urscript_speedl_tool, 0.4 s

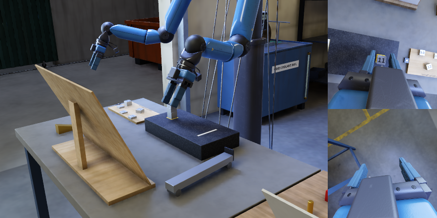R -419 390 1974, -45 88 -14, -30 0 96, 94. L 3 383 1210, -45 84 -31, -57 0 82, 42. Base. Camera 494, -2 32 95, 100 5 0

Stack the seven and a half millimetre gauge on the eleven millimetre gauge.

speedl(in_tool([0.000, 0.000, 0.000, 0.00, 0.00, 0.00]), a=5) # right
rq_move(0) # right
speedl(in_tool([0.038, 0.027, -0.055, 0.00, 0.00, 0.00]), a=5) # left
rq_move(141) # left
set_base([0.000, 0.000, 0.000])
